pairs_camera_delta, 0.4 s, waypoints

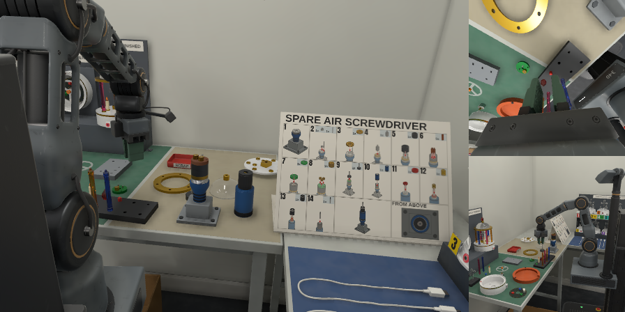R -264 -5 833, -5 93 37, 60 32 -73, 19. Base. Camera 447, 5 -93 -36

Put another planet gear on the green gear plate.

position x=+100 y=-28 z=-55 rotation rx=-2.1 ry=+32.4 rz=+12.1 | base forward=+0 left=+0 turn_left=+0.0
